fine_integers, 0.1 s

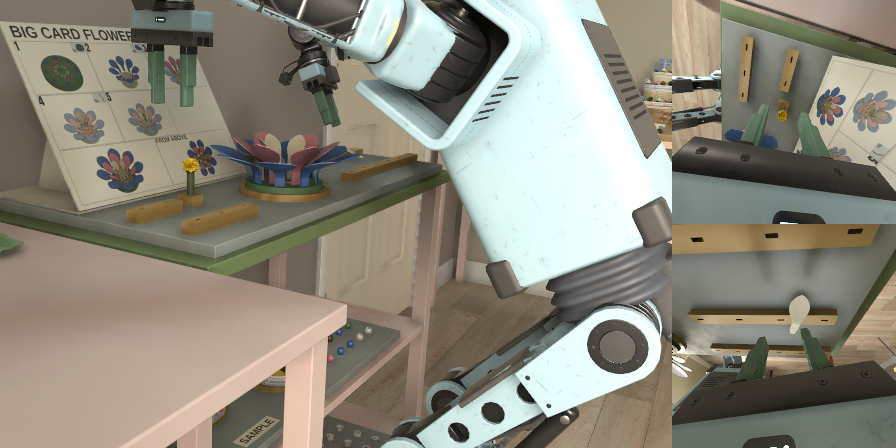R 527 -339 906, -44 8 -90, 15 -98 -16, 46. L 457 287 991, 0 0 -100, 100 1 0, 42. Base. Camera -244 1119 1085, 44 -86 -25, -88 -47 5
52660,-33893,90592,-29298,-2751,6623,4587,45729,28739,99076,22044,22345,-39,4161,0,0,0

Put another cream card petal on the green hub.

53846,-35068,89413,-29564,-807,7275,4587,45719,28706,99068,22044,22344,-38,4161,4,1,0
